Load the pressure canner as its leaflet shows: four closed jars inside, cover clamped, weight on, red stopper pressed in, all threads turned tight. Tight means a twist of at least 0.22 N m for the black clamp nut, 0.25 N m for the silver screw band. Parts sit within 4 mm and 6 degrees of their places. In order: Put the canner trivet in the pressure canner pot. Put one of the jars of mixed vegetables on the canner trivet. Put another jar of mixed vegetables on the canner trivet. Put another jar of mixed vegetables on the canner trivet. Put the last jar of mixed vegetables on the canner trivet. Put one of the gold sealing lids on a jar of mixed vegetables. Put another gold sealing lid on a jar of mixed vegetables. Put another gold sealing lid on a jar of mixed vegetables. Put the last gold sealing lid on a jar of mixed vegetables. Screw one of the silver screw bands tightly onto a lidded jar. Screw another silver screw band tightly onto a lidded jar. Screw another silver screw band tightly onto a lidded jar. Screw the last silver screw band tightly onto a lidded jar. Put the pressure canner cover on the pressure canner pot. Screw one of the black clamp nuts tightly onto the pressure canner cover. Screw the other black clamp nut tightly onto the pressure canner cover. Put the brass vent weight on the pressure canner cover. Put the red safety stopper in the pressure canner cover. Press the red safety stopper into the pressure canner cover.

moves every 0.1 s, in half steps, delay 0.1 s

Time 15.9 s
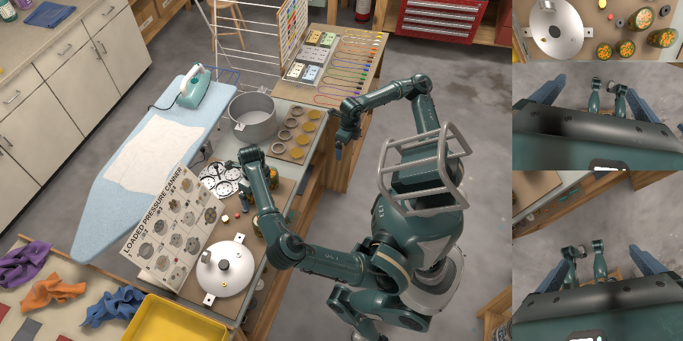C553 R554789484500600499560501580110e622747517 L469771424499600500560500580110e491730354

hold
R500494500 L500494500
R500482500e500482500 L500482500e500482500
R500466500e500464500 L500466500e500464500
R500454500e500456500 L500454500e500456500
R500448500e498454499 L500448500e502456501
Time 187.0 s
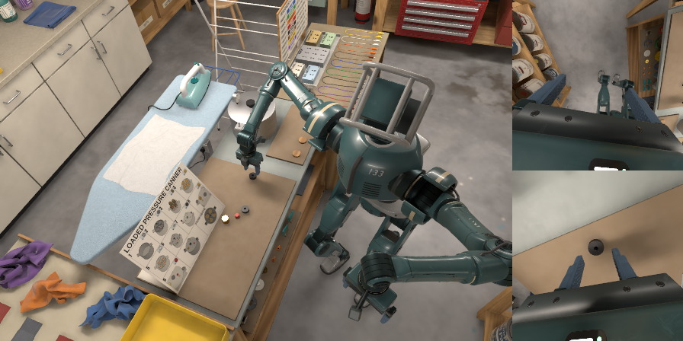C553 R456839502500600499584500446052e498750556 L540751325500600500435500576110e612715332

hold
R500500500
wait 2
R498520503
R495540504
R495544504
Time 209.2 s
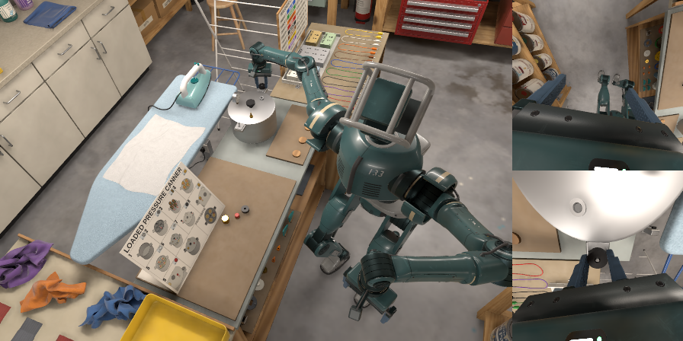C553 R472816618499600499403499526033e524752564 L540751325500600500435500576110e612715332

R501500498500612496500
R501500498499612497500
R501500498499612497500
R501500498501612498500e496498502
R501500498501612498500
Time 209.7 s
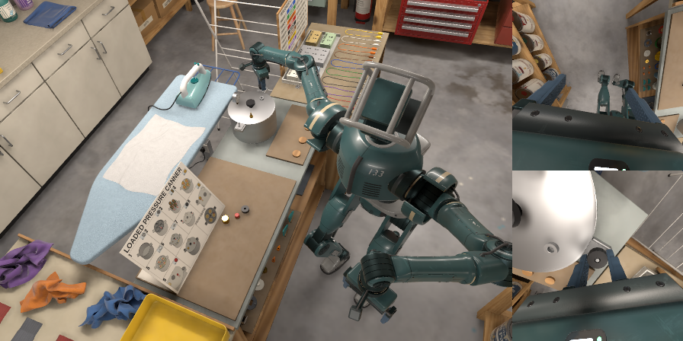C553 R472816618500600500475500597033e523750564 L540751325500600500435500576110e612715332

R500500500501612498500
R500500500501604498500
R500500500500566500500
R500500500500524500510
R500500500500504500508
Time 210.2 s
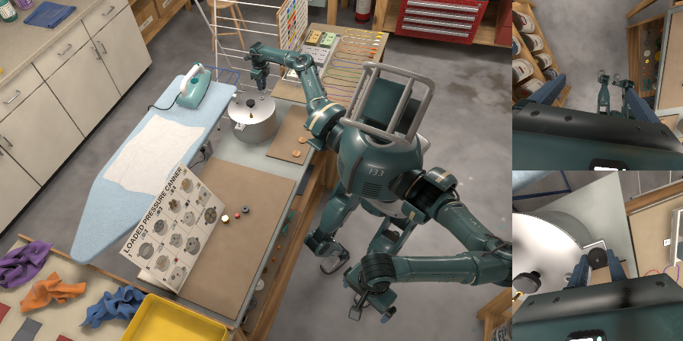C553 R472816618500600499553501585033e523749564 L540751325500600500435500576110e612715332

hold
hold
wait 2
R500500500500454500500
R500500500500406500500e504508500
R500500500500390500500
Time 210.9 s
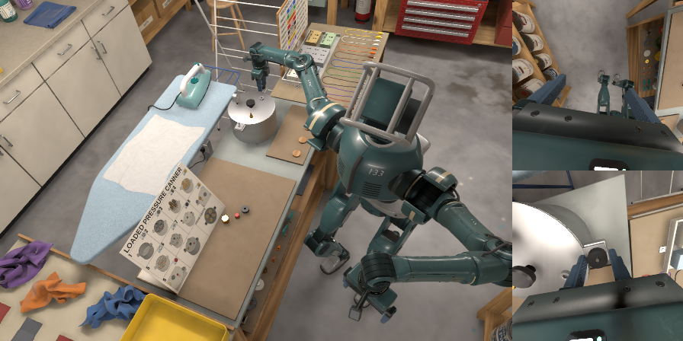C553 R472816618500600499532501595041e523749564 L540751325500600500435500576110e612715332

R500500500499388502500
R500500500497388501500
R500500500500388500500e501510503
R500500500500388500500
R500500500499388502500
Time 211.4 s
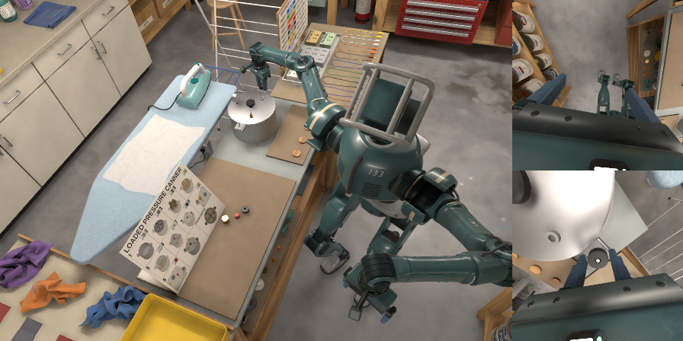C553 R472816618500600499434501575041e523751564 L540751325500600500435500576110e612715332

R500500500500388500500
R500500500500388500500
R500500500500388500500
R500500500497388501500e500510500
R499500502497388501500
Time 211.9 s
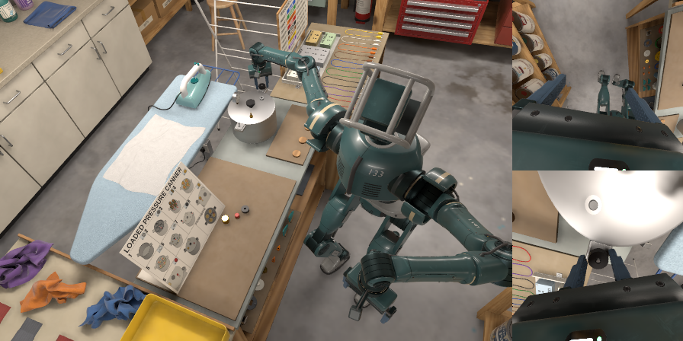C553 R472816618500600500402500480041e524751564 L540751325500600500436500576110e612716332

R497502501499388502500
R498502499500388500500
R501500498500388500500
R500498500499388502500e503508502
R502498501499388502500
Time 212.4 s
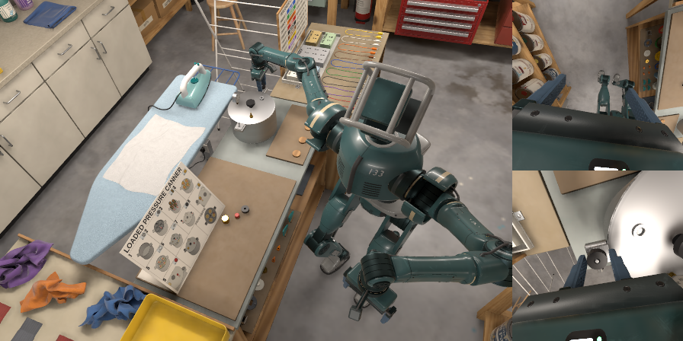C553 R472816618500600499469499405041e524753564 L540751325500600500435500576110e612715332

R500500500498388499500
R500500500498388499500
R500500500499388502500
R500500500499388502500e503506502
R500500500500388500500
